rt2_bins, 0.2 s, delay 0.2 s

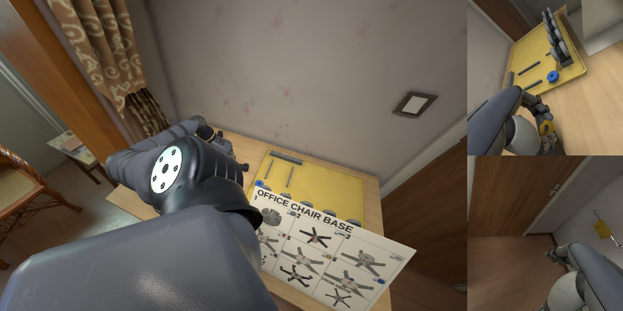R 462 -312 497, 0 0 -100, 100 0 0, 96, tips 15 -12 123, 21 106 124, 4 106 125, -13 107 122, -28 104 102. L 198 590 105, 0 0 -100, -87 49 0, 19, tips 15 -30 124, 23 -62 125, 7 -66 124, -10 -43 56, -22 -42 51. Base. Head 72 48. Camera 75 75 735, 21 64 -74, 95 -32 0

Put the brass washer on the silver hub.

0 128 128 128 128 128 128 0 128 128 128 128 128 128 128 128 128 128 128 128 128 128 128 101 153 129 128 128 135 245 128 128 128 128 128 128 128 128 128 128 128 128 128 128 128 128 128 128 128 128
